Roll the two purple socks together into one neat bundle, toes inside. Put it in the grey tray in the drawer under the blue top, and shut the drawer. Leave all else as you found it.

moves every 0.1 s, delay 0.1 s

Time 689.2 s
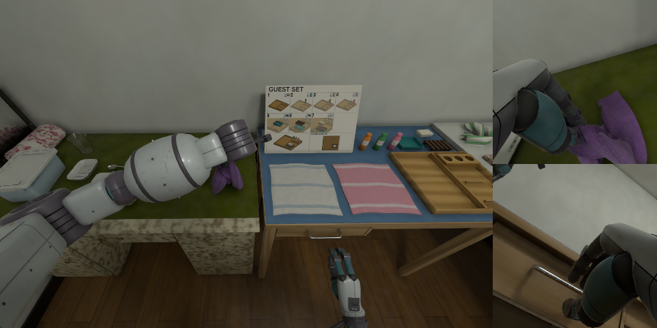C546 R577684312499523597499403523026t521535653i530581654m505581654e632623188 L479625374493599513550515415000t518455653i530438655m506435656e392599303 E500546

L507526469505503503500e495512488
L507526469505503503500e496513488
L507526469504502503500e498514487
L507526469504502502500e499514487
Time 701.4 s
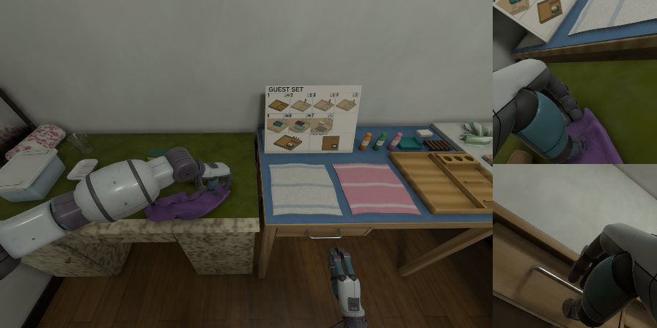C546 R577684312499523597499403523026t521535653i530581654m505581654e632623188 L474662373501600502430502429024t521466653i530423655m506421655e366598282 E500546

L497503498t501495500i500506500m500505500
L497503498t501495500i500506500m500505500
L497503497t500495500i500507500m500505500
L497503497t500495500i500507500m500505500
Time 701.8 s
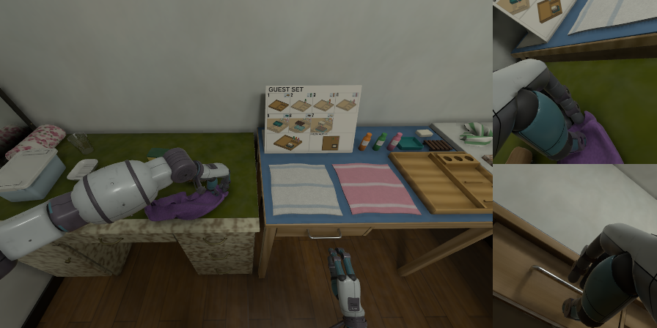C546 R577684312499523597499403523026t521535653i530581654m505581654e632623188 L473662372501600502430502429012t521461653i530429655m506427655e365598281 E500546

L497503497t500495500i500507499m500505500
L497503498t500495500i500507499m500505500
L497503498t500495500m500506500
L498503498t500495500m500506500
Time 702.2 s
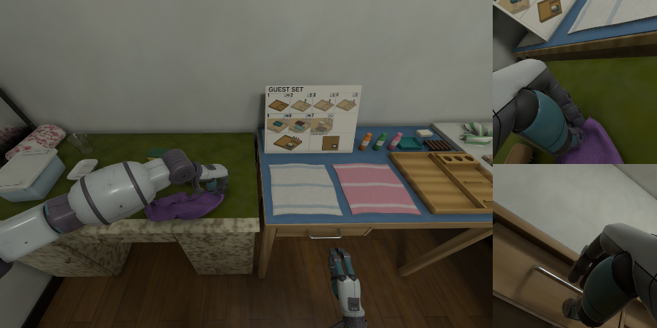C546 R577684312499523597499403523026t521535653i530581654m505581654e632623188 L472662371501600502430502429001t521455653i530436655m506433655e364597280 E500546

Lt500494500m500506500
Lt500497499i500504499m500502499
Lt502485495i499512496m500505497
Lt503473490i498520492m501509495
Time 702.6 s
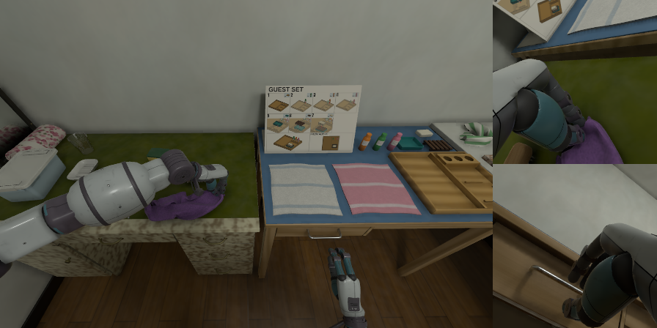C546 R577684312499523597499403523026t521535653i530581654m505581654e632623188 L472662371502600502430502429000t521454654i530436655m506437655e363597280 E500546

Lt505464485i498525489m501512494
hold
hold
hold
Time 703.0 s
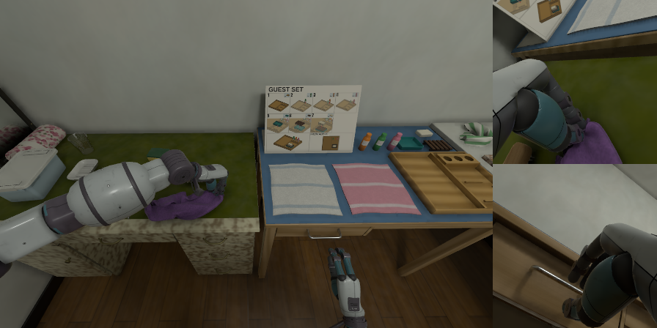C546 R577684312499523597499403523026t521535653i530581654m505581654e632623188 L472662371502600502430502429000t520453654i530440654m506439654e363597280 E500546

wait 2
L500500500
L500497500t506466485
L499492500
L498483499
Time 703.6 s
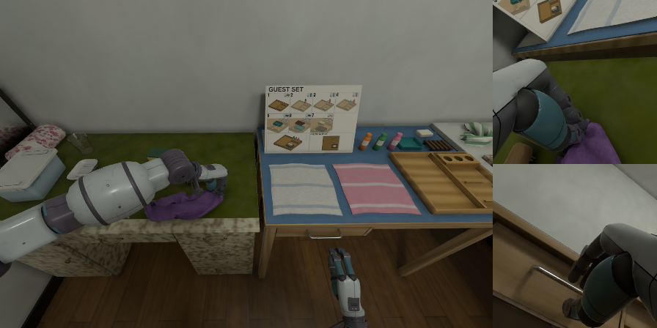C546 R577684312499523597499403523026t521535653i530581654m505581654e632623188 L472662370502600502430502429000t519452654i530442653m506439654e363597280 E500546

L497473498
L496465497
L495464495
L497476496
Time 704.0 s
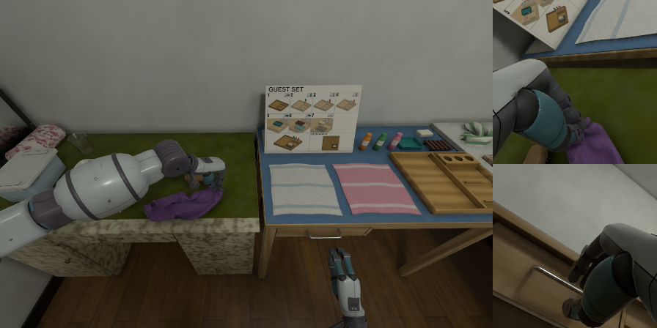C546 R577684312499523597499403523026t521535653i530581654m505581654e632623188 L470650369502600502430503429000t519452653i530442653m506439654e361593280 E500546

hold
hold
hold
L500500500
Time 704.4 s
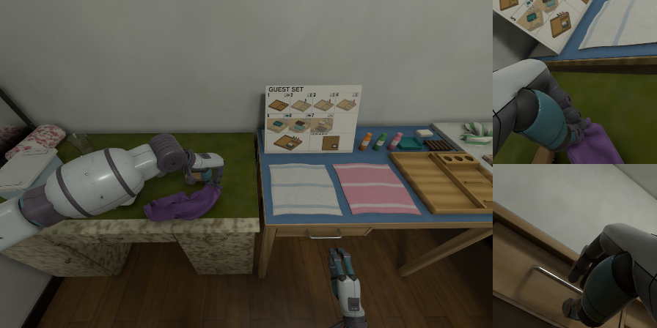C546 R577684312499523597499403523026t521535653i530581654m505581654e632623188 L470646369502600502430502429000t519452653i530442653m506439654e359591280 E500546

hold
L496491498500499500500
L489475496500497500500
L483462494500495500500e483479493
L481458492500494500500e482476492
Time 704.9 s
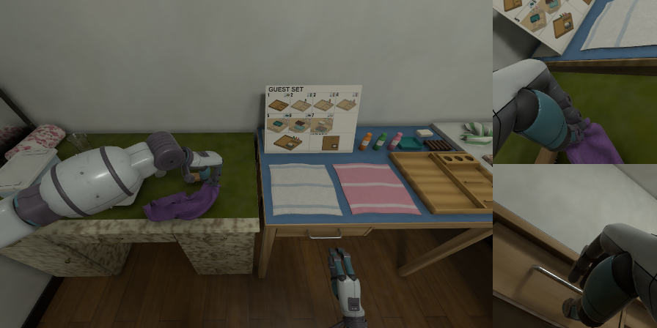C546 R577684312499523597499403523026t521535653i530581654m505581654e632623188 L468642368502600502431502428000t519452653i530442653m506439654e357589279 E500546

L480458492500494500500
L481458493500495500500
L481459493500495500500
L482458493500494500500
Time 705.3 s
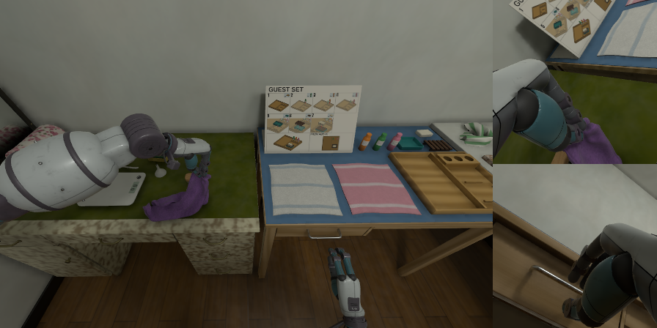C546 R577684312499523597499403523026t521535653i530581654m505581654e632623188 L460625365502600503437503422000t519452653i530442653m506439654e350580275 E500546

L483458493500494500500
L486457493500493500500
L490455495500491500500e493480500
L494455494499490500500e496480505
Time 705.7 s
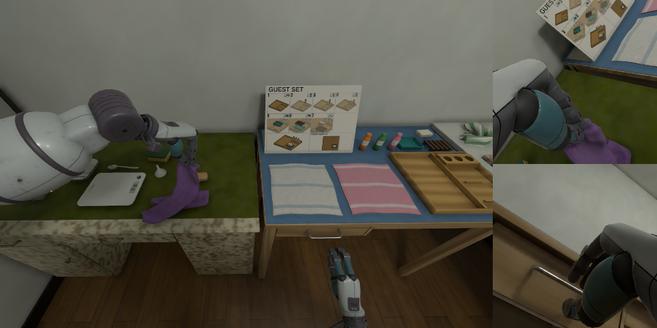C546 R577684312499523597499403523026t521535653i530581654m505581654e632623188 L453607362502600504444504417000t519452653i530442653m506439654e345573272 E500546

L496454495499490500500
L498454495500490500500
L498453495500489500500t506466485
L498454495500489500500
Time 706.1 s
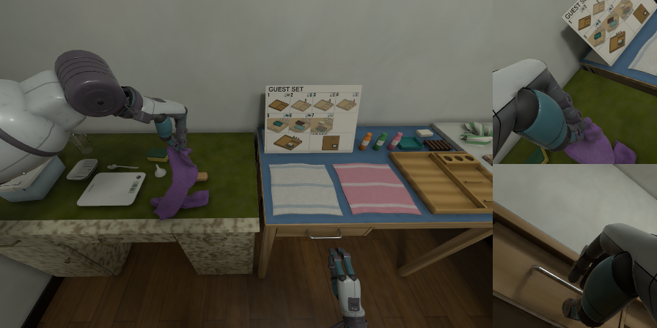C546 R577683312499523597499403523026t521535653i530581654m505581654e632623188 L451589360502600503456504410000t519452653i530442653m506439654e344565274 E500546

L498454495499489500500
L498454495499489501500e505480516
L500464495500491501500
L503481496500494501500
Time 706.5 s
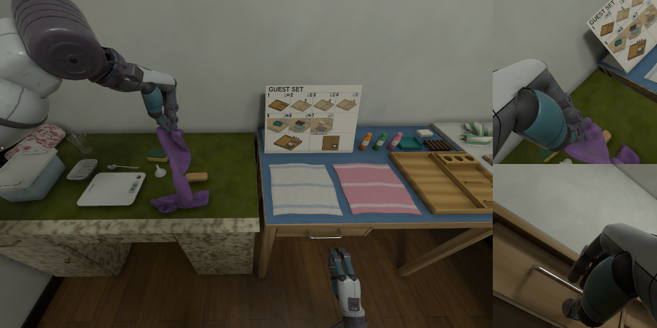C546 R577684312499523597499403523026t521535653i530581654m505581654e632623188 L450570358502600503471504404000t519452653i530442653m506439654e346559279 E500546

L507497497499496500500
L510502498500496500500
L515503496500495501500
L520503494500493501500
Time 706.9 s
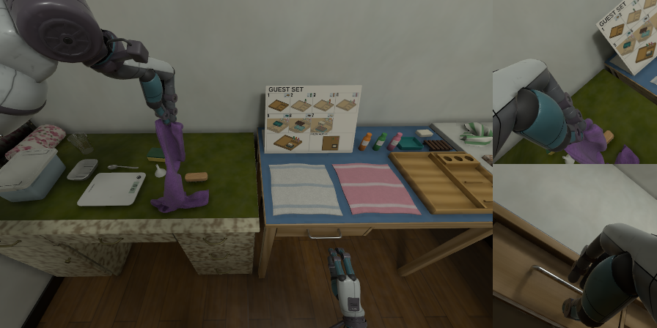C546 R577684312499523597499403523026t521535653i530581654m505581654e632623188 L452565356501600503478504402000t519452653i530442653m506439654e349557284 E500546

L526503491500491500500
L531504489500489500500
L536504488500486500500e533500537
L540504487500485500500e537489540
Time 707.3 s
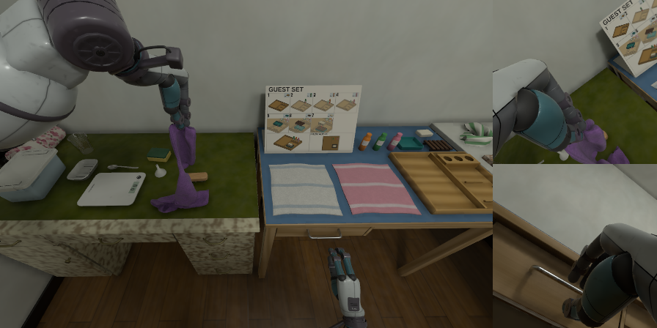C546 R577684312499523597499403523026t521535653i530581654m505581654e632623188 L462567353501600503490504401000t519452653i530442653m506439654e357558293 E500546

L543505486500484501500e537476541
L543505486500484501500e540467540
L541505486500485501500e543464537
L538505487500486500500e540463531
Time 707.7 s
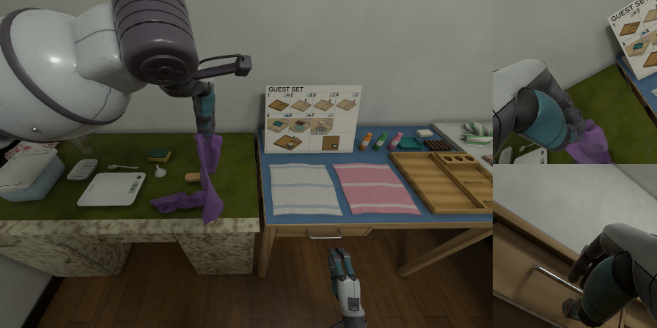C546 R577684312499523597499403523026t521535653i530581654m505581654e632623188 L478569347500600504512504401000t519452653i530442653m506439654e372550309 E500546

L533504489500487500500e538465526
L528503491499489500500e535469521
L523503492499492500500e530474516
L517501494499494500500e522475510
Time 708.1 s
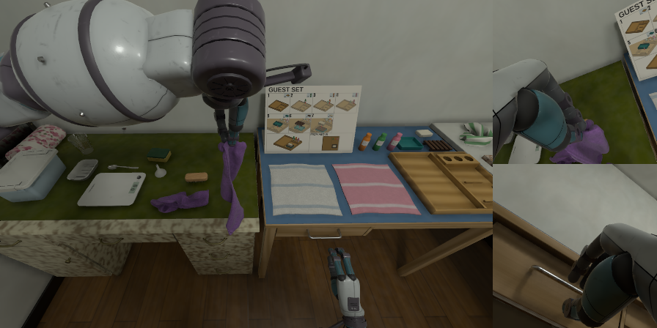C546 R577684312499523597499403523026t521535653i530581654m505581654e631624188 L492571342499600504530504405000t519451653i530442653m506439654e387537320 E500546

L512501496500495500500e516481507
L508500497e511482503
L505502498500498500500e505489502
hold
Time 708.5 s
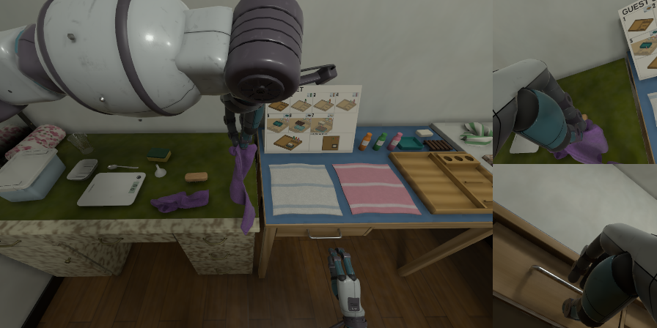C546 R577684312499524597499403524026t521535653i530581654m505581654e632623188 L498572340498600503537504407000t519451653i530442653m506439654e395529323 E500546

hold
hold
hold
hold
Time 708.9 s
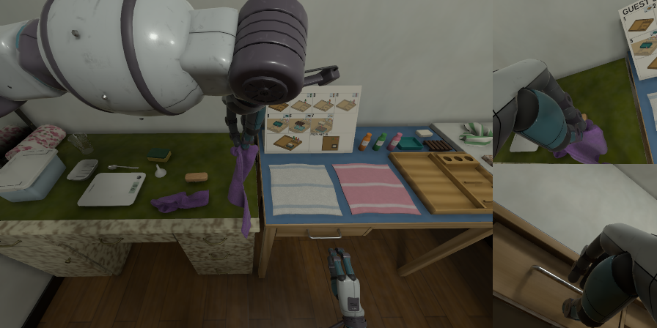C546 R577684312499523597499403523026t521535653i530581654m505581654e632624188 L499572340499600504538504408000t519451653i530442653m506439654e395527323 E500546

hold
L501500499
hold
hold
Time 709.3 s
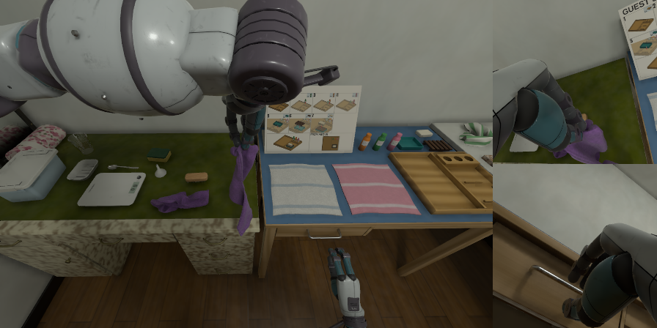C546 R577684312499523597499403523026t521535653i530581654m505581654e632624188 L499572340499600504538504408000t519451653i530442653m506439654e395527323 E500546

hold
hold
hold
hold
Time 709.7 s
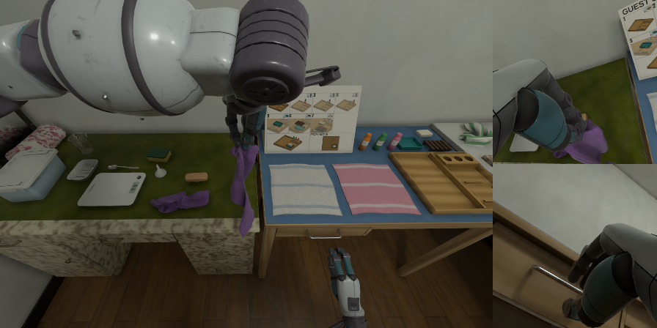C546 R577684312499523597499403523026t521535653i530581654m505581654e632624188 L499572340498600504538504408000t519451653i530442653m506439654e396527323 E500546

hold
hold
hold
hold
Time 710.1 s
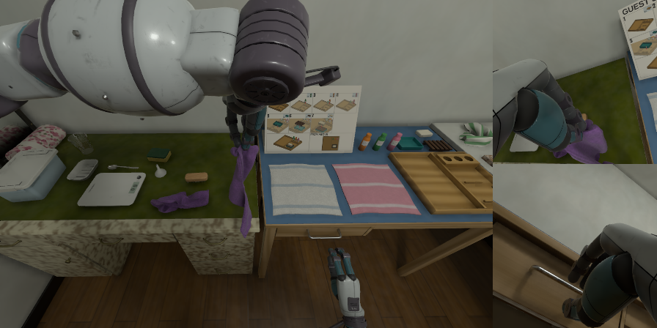C546 R577684312499523597499403523026t521535653i530581654m505581654e632624188 L499572340498600504538504408000t519451653i530442653m506439654e396527323 E500546

hold
hold
hold
hold
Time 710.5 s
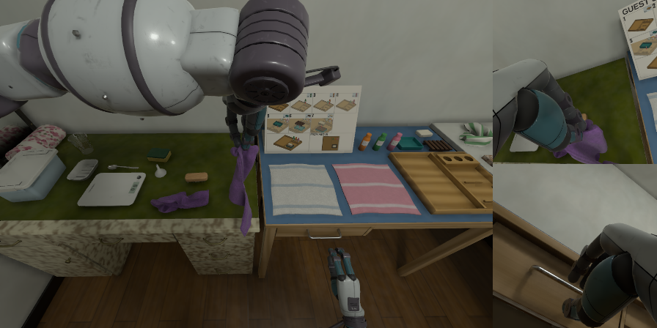C546 R577684312499523597499403523026t521535653i530581654m505581654e632624188 L499572340498600504538504408000t519451653i530442653m506439654e396527323 E500546

hold
hold
hold
hold
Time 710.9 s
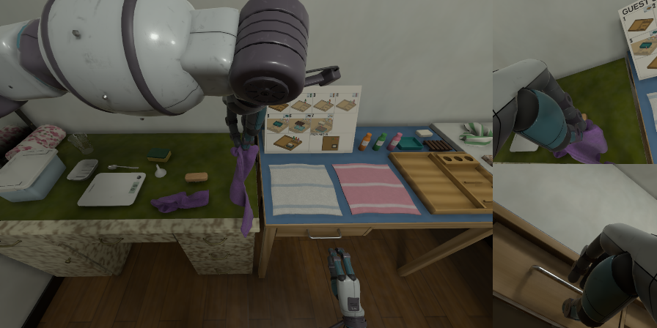C546 R577684312499523597499403523026t521535653i530581654m505581654e632624188 L499572340498600504538504408000t519451653i530442653m506439654e396527323 E500546

hold
hold
hold
hold
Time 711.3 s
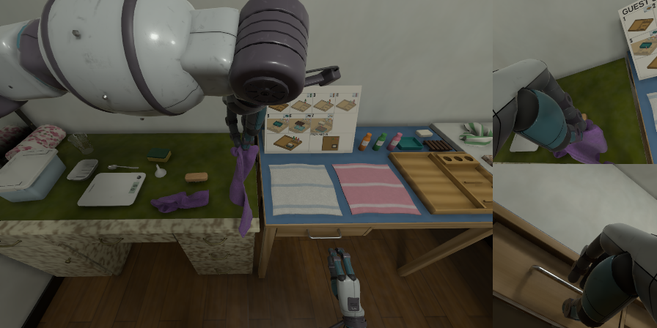C546 R577684312499523597499403523026t521535653i530581654m505581654e632624188 L499572340498600504538504408000t519451653i530442653m506439654e396527323 E500546

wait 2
L500507494497505499500e492496496
L500515488495510499500e484489492
L499520484494513499500e481488490
L499519484494514498500e482487488
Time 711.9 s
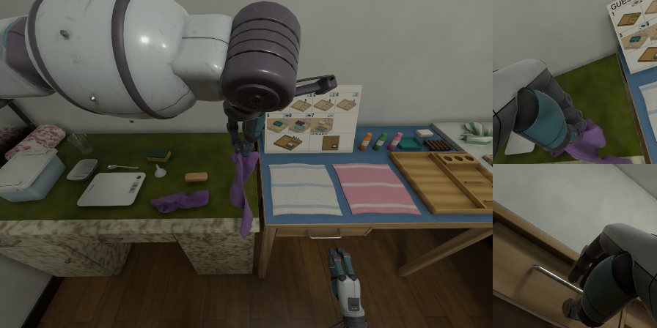C546 R577684312499523597499403523026t521535653i530581654m505581654e632623188 L499575337499600499530500405000t519451653i530442653m506439654e393525322 E500546

L499520484493514498500e482497489
L499519485494513498500e482506491
L499523484494513499500e483517494
L499523485494514499500
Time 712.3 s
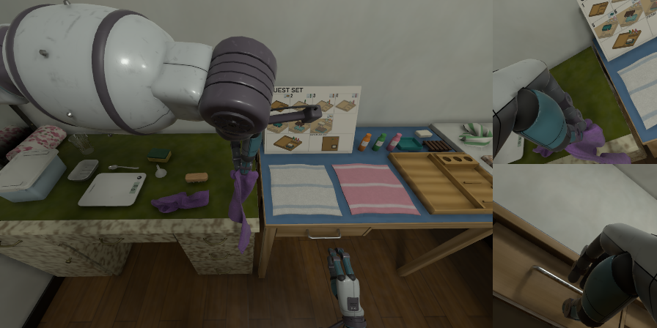C546 R577685312499523597499403523026t521535653i530581654m505581654e631624189 L499584330500600491511491401000t519451653i530442653m506439654e387524318 E500546

L500523485495514499500
L499525486496514499500
L498527487496514499500
L497527487497515500500e486526492
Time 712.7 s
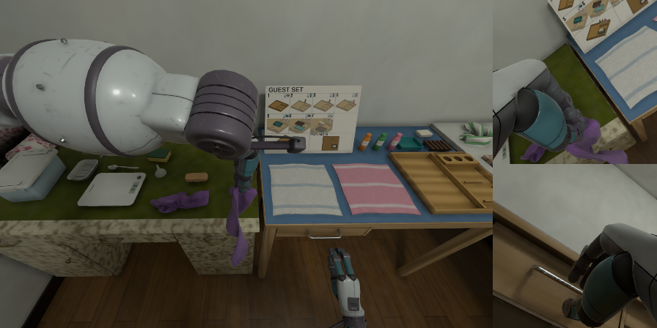C546 R577684312499523597499403523026t521535653i530581654m505581654e632624188 L498594324498599485491485402000t519451653i530442653m506439654e381531316 E500546

L497529487497514500500e487526492
L498529487497514500500e490522493
L498529488498514500500e488519492
L497531488499515500500e488518491
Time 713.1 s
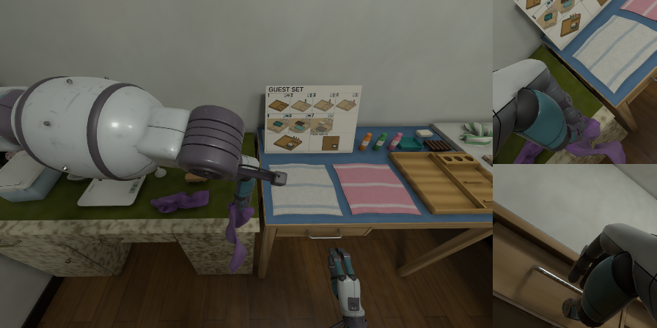C546 R577684312499524597499403524026t521535653i530581654m505581654e632623188 L497605318494598482472481406000t519451653i530442653m506439654e377540313 E500546

L495532489499515499500e486518488
L494534490500514499500e485519487
L493535491501514498500e485519485
L493534492502514498500
